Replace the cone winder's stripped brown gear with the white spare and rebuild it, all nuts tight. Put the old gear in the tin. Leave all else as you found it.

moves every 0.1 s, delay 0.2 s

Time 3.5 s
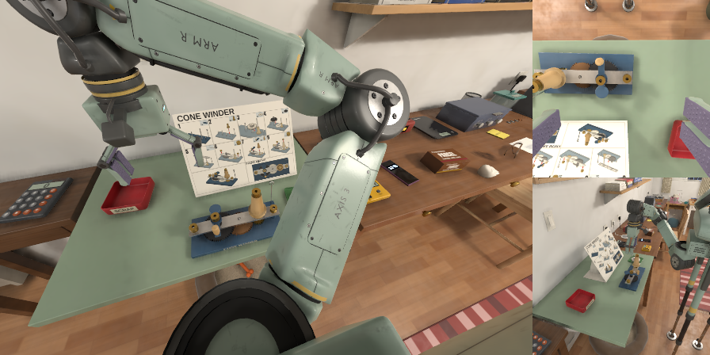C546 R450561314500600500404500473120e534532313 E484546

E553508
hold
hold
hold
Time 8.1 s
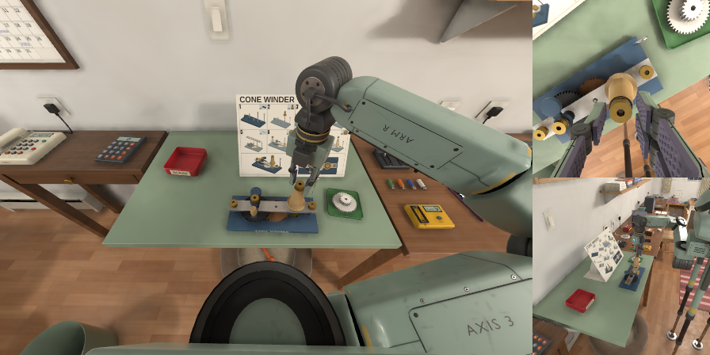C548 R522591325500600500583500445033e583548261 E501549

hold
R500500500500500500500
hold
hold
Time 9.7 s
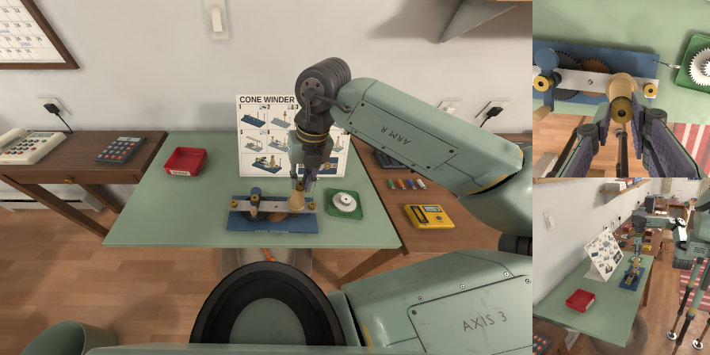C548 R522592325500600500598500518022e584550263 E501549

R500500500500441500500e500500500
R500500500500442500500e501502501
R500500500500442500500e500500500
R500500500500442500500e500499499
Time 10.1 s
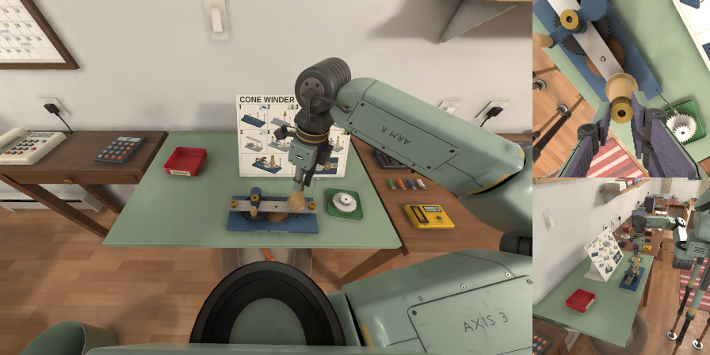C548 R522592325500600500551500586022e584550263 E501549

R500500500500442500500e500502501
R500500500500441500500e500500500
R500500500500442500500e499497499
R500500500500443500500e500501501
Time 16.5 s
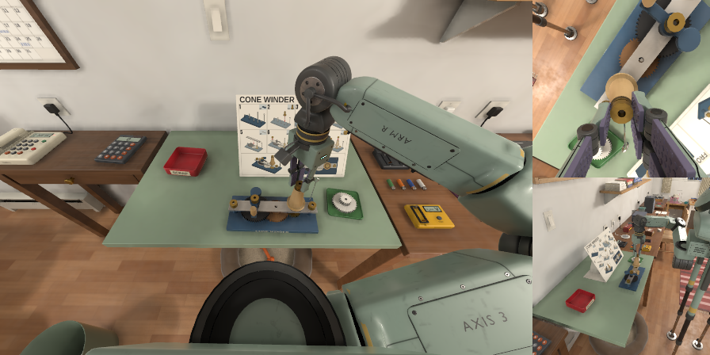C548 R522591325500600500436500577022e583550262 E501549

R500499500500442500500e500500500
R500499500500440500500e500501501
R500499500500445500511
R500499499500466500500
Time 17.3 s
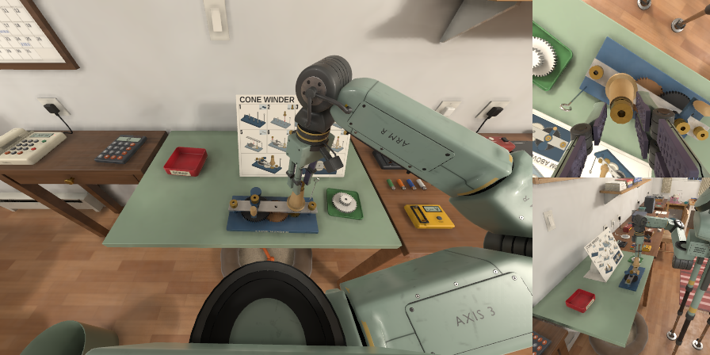C548 R522591325500600500412500453034e584554264 E501549

R500500500500559500500e492475487
R500499500500558500500e496488493
R500500500500560500500e499496497
R500500500500559500500e501500499
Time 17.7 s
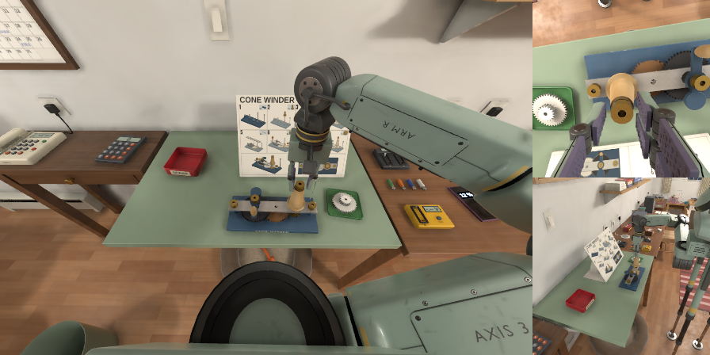C548 R522591325501600500404501528033e581542259 E501549

R500500500500560500500e502503500
R500500500500559500500e500499498
R500500500500558500500e500499498
R500500500501558500500e501503501
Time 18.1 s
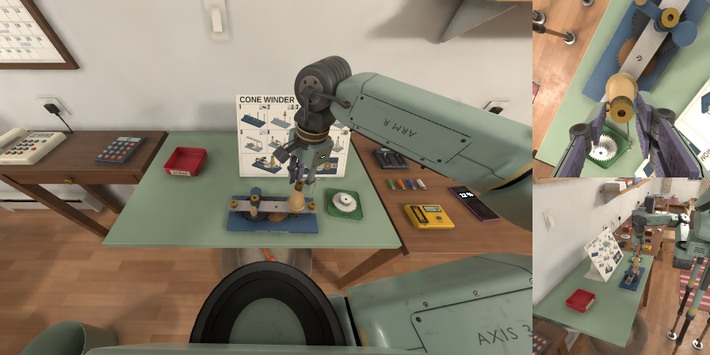C548 R522591325500600499462501592033e581541258 E501549

R500500500501559500500e501503501
R500500500500560500500e499497499
R500500500500559500500e499497499
R500500500500559500500e501502501
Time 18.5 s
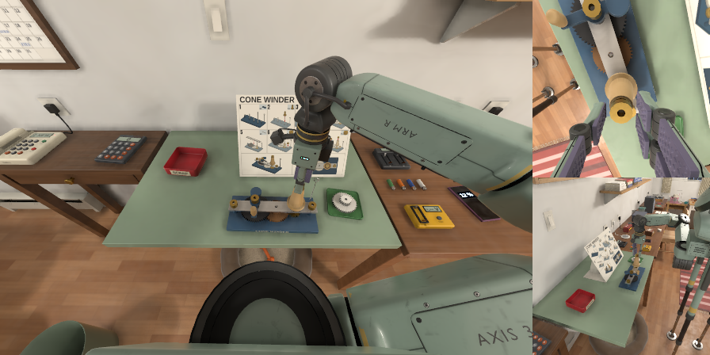C548 R522591325500600500546500589033e581542258 E501549

R500500500500559500500e501503501
R500500500500558500500e500502501
R500500500500558500500e499498499
R500500500500559500500e500500500
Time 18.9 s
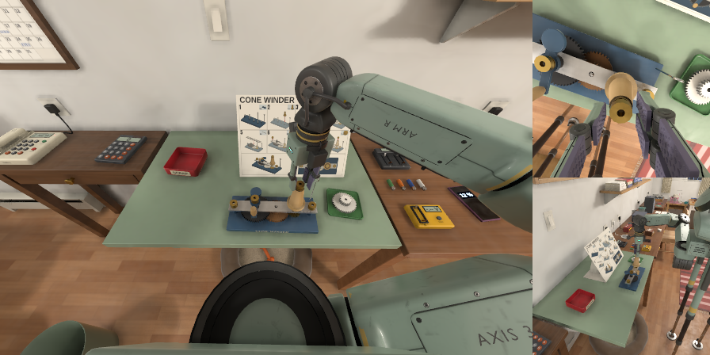C548 R522591325500600500598500520033e581542258 E501549

R500500500500559500500e500500500
R500500500500559500500e500501501
R500500500500559499500e500498499
R500500500500558500500e499499500
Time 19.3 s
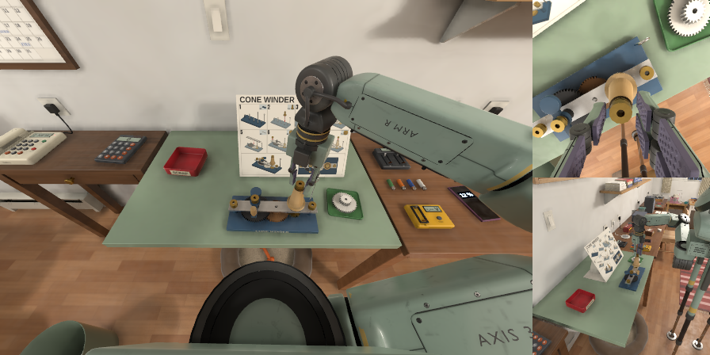C548 R522591325500600500579500438033e581541258 E501549

R500500500500559500500e501503502
R500500500500560500500e501502501
R500500500500554500483e499498499
R500500500500534500500
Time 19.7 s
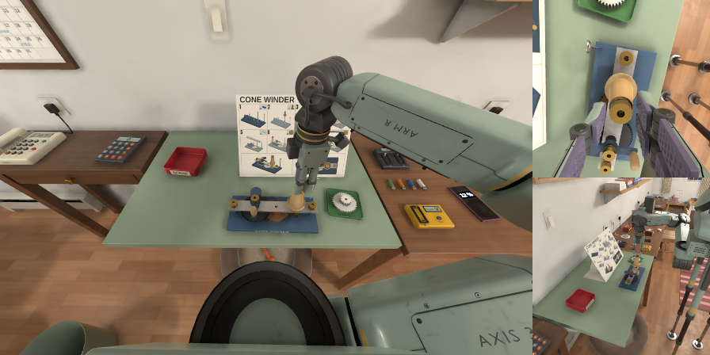C548 R522591325500600500502500400033e581542258 E501549

hold
hold
R500500499500500500500
hold
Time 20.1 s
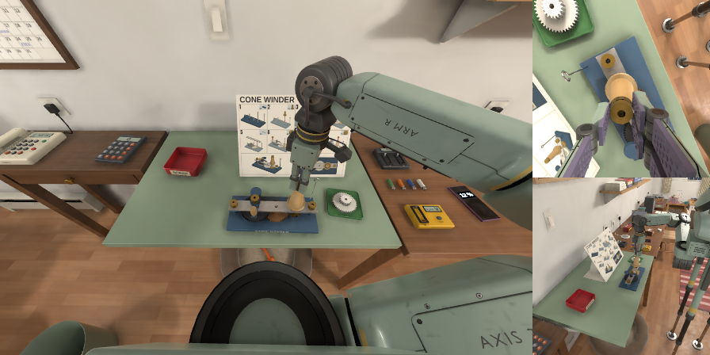C548 R522591326500600500452500412023e580540257 E501549

R500500499500500500493
R500500499499499500504
hold
hold
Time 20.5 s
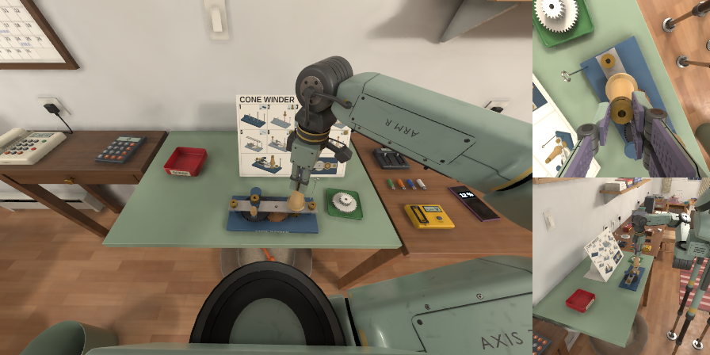C548 R522591325500600500452500412022e580540257 E501549

R500500499500476500500
R500500499500451500500e510530515
R500500499500441500500e508528515
R500500499500440500500e504516509
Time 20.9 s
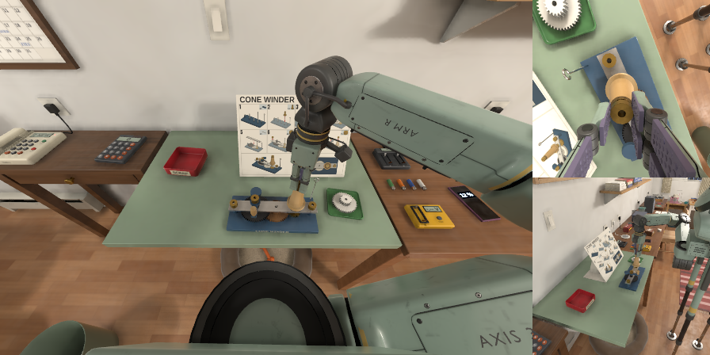C548 R522591325500600500464500407022e581542258 E501549

R500500499500439500500e501504502
R500500499500441500500e499499500
R500500499500441500500e500503502
R500500499500441500500e501503501
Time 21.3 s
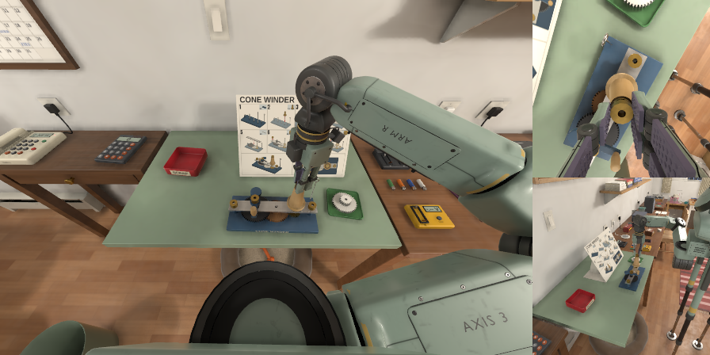C549 R522591326500600500549500413022e583550262 E501549

R500500499500440500500e500500500
R501500499500440500500e500500499
R501500499500440500500e500500499
R501500499500441500500e499498499
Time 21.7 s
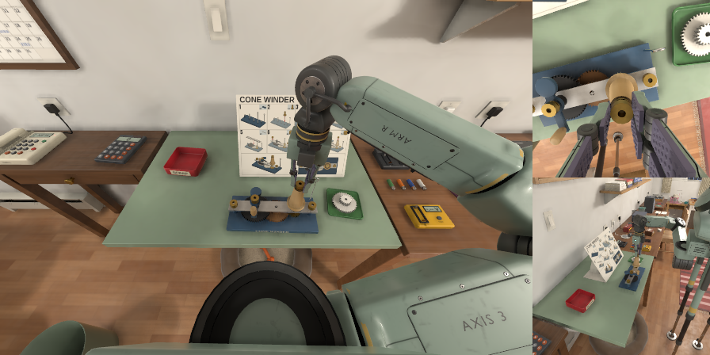C548 R522591326500600500598500481022e583550263 E501549

R501500500500440500500e498496499
R501500500500441500500e499500501
R501500500500440500500e501503501
R501500500500441500500e500501501
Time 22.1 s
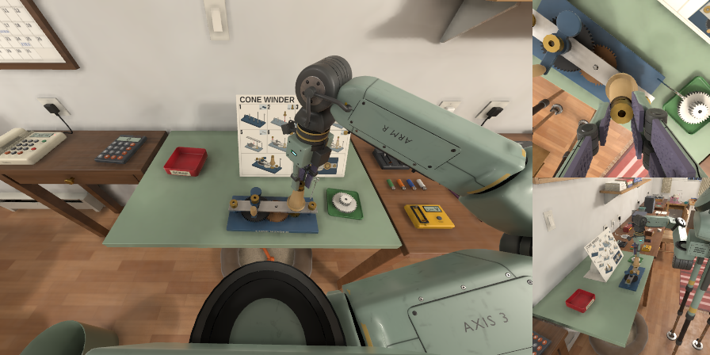C548 R522591325500600500577500564022e583550262 E501549

R501500500500440500500e500500500
R500500500500442500500e499498500
R500500500500441500500e500499500
R500500500500440500500e499497499
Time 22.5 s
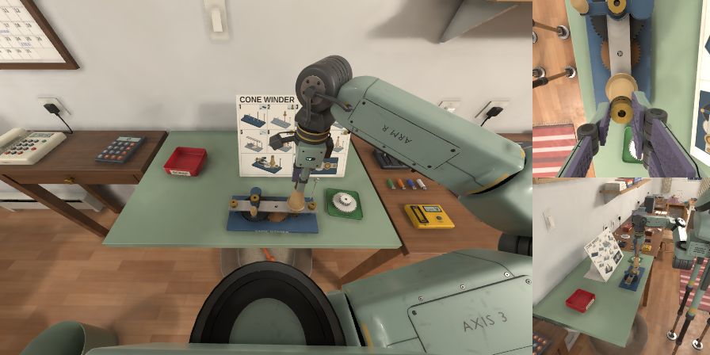C548 R522591325500600500499500600022e584550263 E501549

R500500500500440500500e499498500
R500500500500440500500e501504502
R500500500500441500500e500502502
R500500500500441500500e500500500
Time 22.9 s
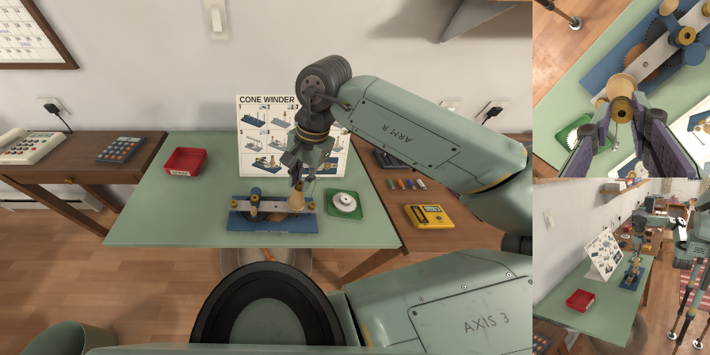C548 R522591325500600500422500562022e583549262 E501549

R500500500500441500500e501505503
R500500500500446500510
R500500500500466500500e502513508
R499500500500492500500
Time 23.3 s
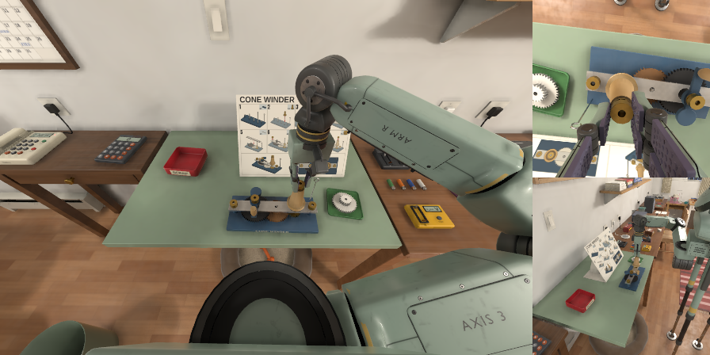C548 R522591325500600500402500480022e584551263 E501549

R500500499500523500500
R500500500500546500500
R500500500500557500500e492467482
R500499500500559500500e491470484
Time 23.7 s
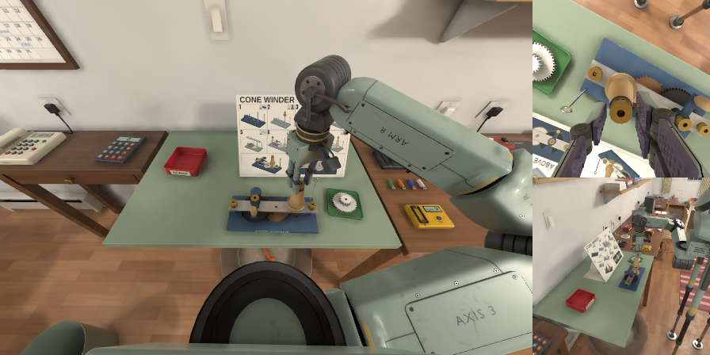C548 R522591325500600500407500464032e584553264 E501549

R500499500500560500500e495483490
R500500500500558500500e499497497
R500500500500558500500e501500498
R500500500500559500500e501501499
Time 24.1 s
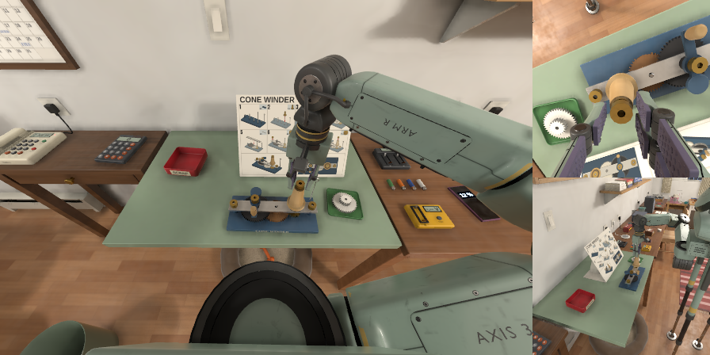C548 R522591325500600500412501548032e581541259 E501549

R500500500500559500500e500499499
R500501500500559500500e501501500
R500500500501558500500e500500499
R500500500500559500500e500500499
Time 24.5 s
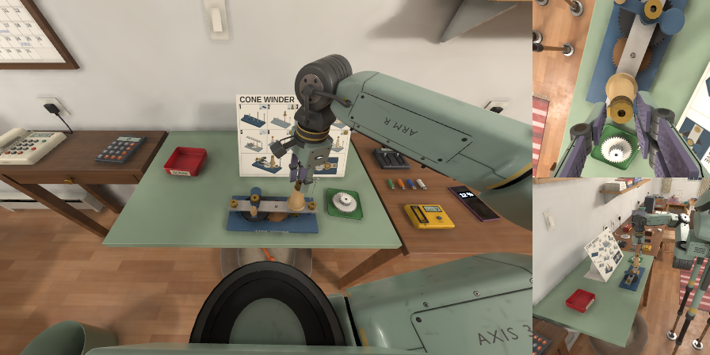C548 R522591325500600499481501598032e581541258 E501549

R500500500500558500500e500499499
R500500500500558500500e500501501
R500500500500558500500e502505502
R500500500500558500500e500501501
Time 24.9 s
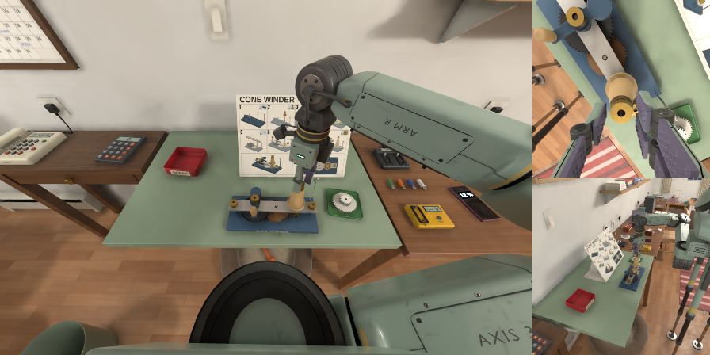C548 R522591325500600500563500577032e581541258 E501549

R500500500500559499500e499496498
R500500500500558499500e499498500
R500500500500558500500e501503501
R500500500500558500500e500500500
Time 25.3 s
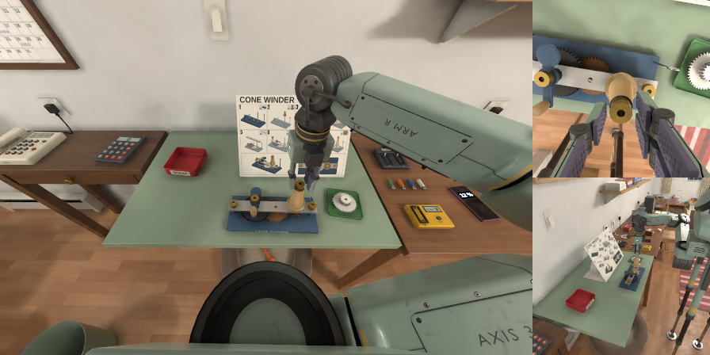C548 R522591325500600500600500501032e581541258 E501549

R500500500500559500500e500500500
R500500500500558500500e501501500
R500500500500558500500e501502501
R500500500500558500500e499498499
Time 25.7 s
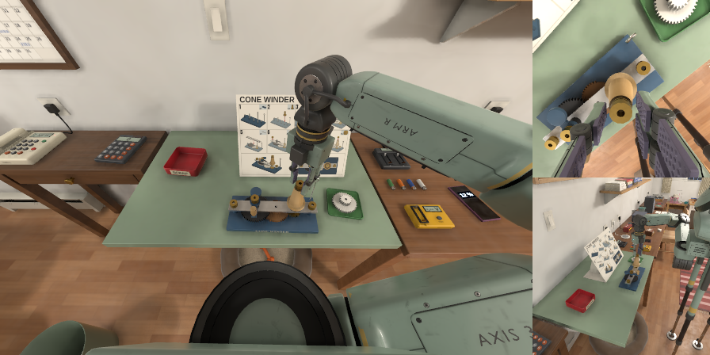C548 R522591325500600500565500424032e581541258 E501549

R500500500500559499500e499498499
R500500500500555499484e500501502
R500500500500535500500e502504502
hold
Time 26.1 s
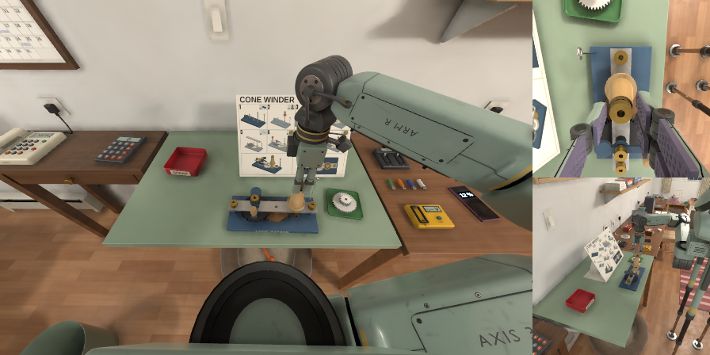C548 R522591325500600500485500401032e581541258 E501549

hold
hold
R500500499500475500500
R500500499500451500493
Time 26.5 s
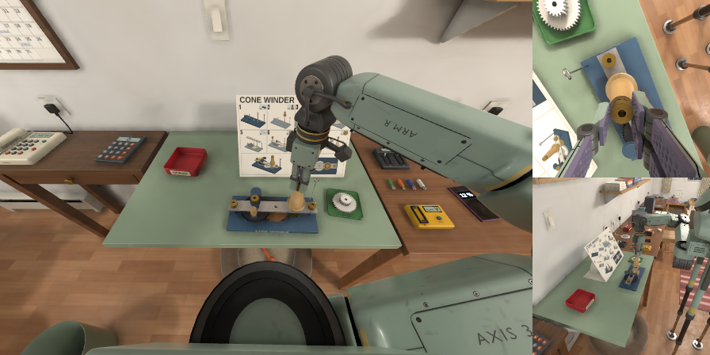C549 R522591326500600500455500411023e581542258 E501549

R500500499499441500504e506522512
R500500499500441500500e502512507
R500500499500439500500e501506503
R500500499499441500500e500499500
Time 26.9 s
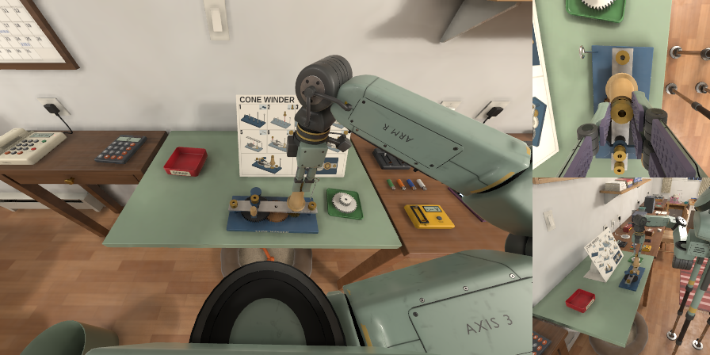C549 R522591325500600500509500400022e583549262 E501549

R500500499500440500500e499494496
R501500499500441500500e500498498
R501500499500441500500e500503502
R501500499500441500500e500500499
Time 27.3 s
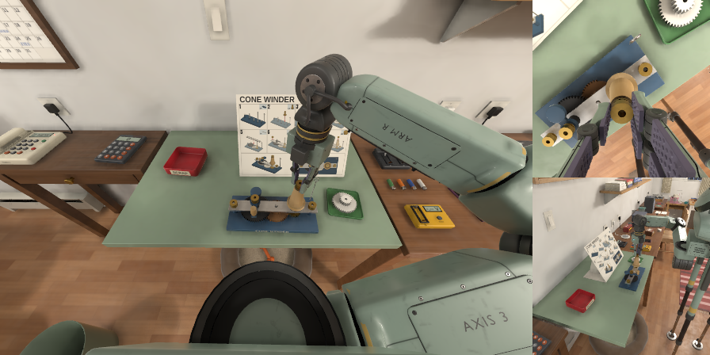C549 R522591326500600500583500444022e583549262 E501549

R501500499500440500500e499499500
R501500500500441500500e501504502
R501500500500441500500e500501501
R501500500500440500500e499497499
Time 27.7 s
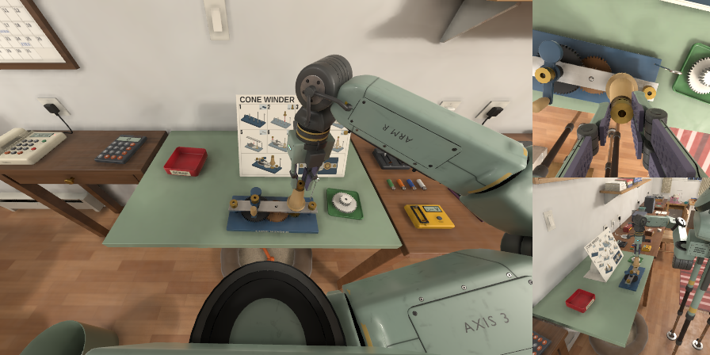C548 R522591325500600500596500528022e583550262 E501549

R501500500500442500500e499497498
R501500500500440500500e500500500
R501500500500442500500e500500500
R500500500500442500500e500499500
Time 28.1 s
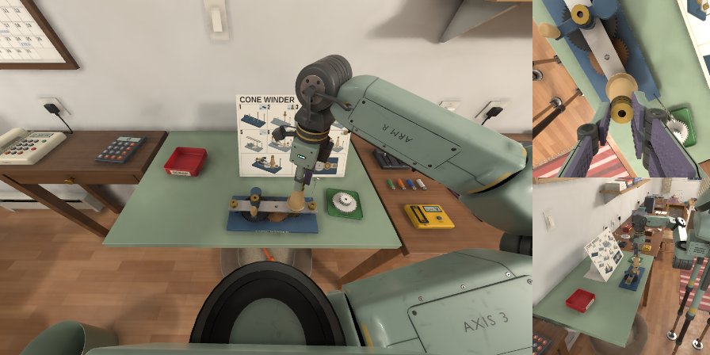C548 R522591325500600500539500592022e583549262 E501549

R500500500500441500500e500502502
R500500500500442500500e500502502
R500499500500442500500e500500500
R500499500500441500500e500501501
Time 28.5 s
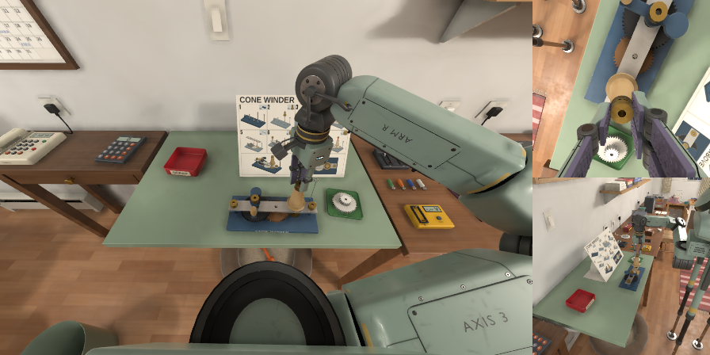C548 R522591325500600500454500589022e583550263 E501549

R500500500500443500500e500499499
R500500500500442500500e499496498
R500500500500441500500e502508504
R500499500500446500500
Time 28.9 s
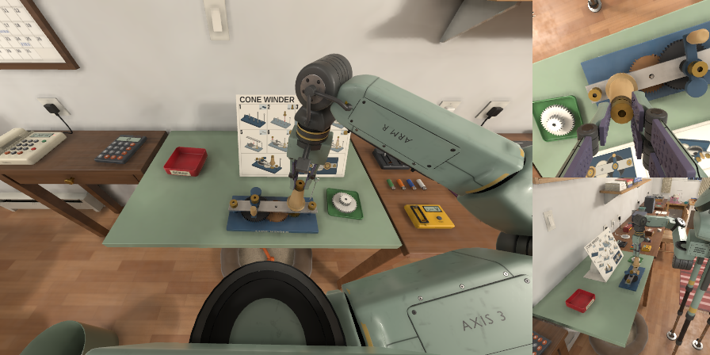C548 R522590325500600500403500523022e583550263 E501549

R500498500499466500500
R499498500499488500500
R499498500
hold
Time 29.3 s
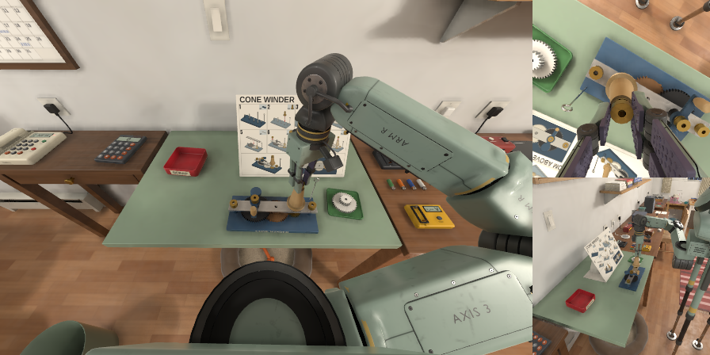C549 R522590325500600500412500452022e584556266 E501549

hold
hold
R501493499500502500500
R504488498500504500500
R513489494500511500500
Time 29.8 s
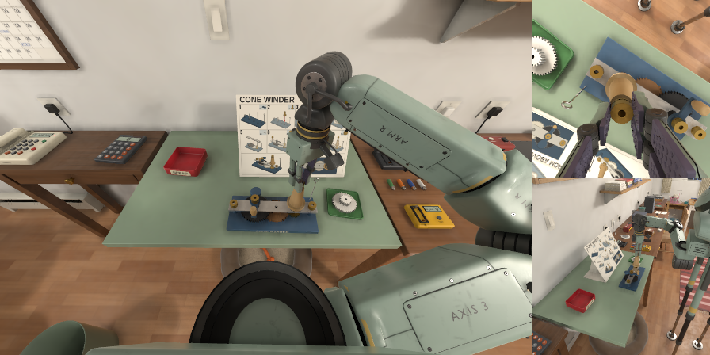C548 R522590325500600500413500451022e584556267 E501549

R522493490500519500500e501484465
R532500487500527500500e500479449
R537509484500532500500e499488447
R538520484500534500500
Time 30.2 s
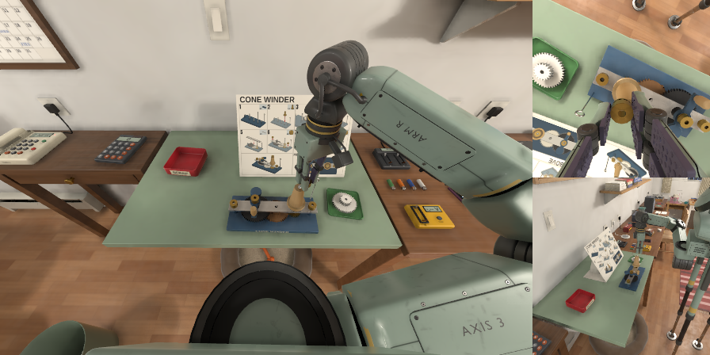C549 R527586323500600500406500465022e584552259 E501549

R536529485500532500500
R531539486500527499500
R525546489500522499500e501517471
R519553492500517499500e502520478
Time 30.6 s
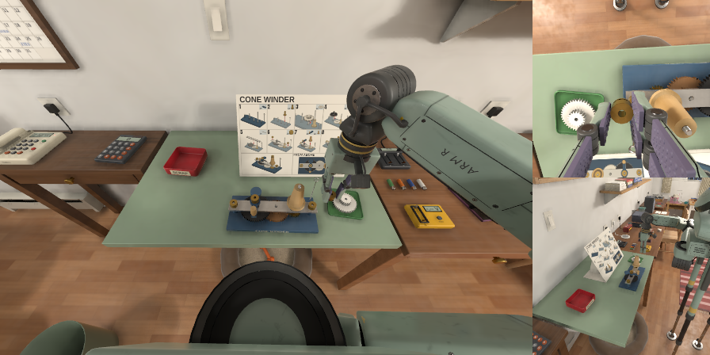C548 R543593316499600500401499513022e584551238 E501549

R512554494500511500500e503524486
R506549497e503523493
R502541499501502499500
R500528500
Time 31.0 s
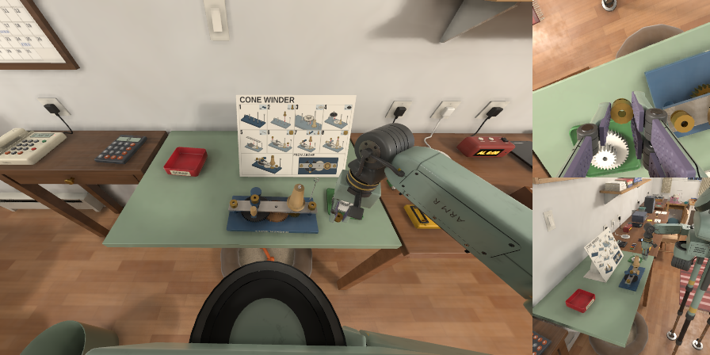C548 R551616312500600499408500539022e585561229 E501549

R500519500500500500500
R500509500
hold
hold
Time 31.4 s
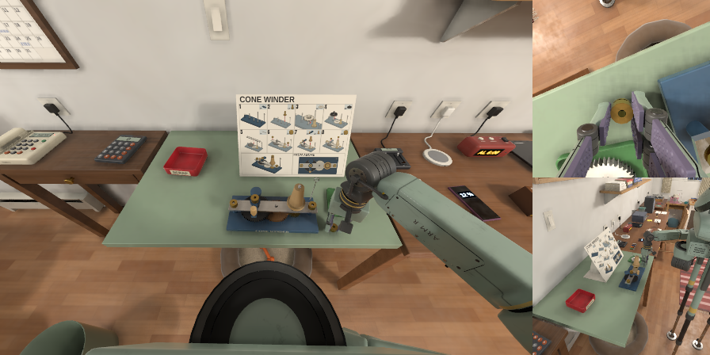C548 R552629312500600500409500540022e586567228 E501549

R500500500500500500511
hold
hold
hold
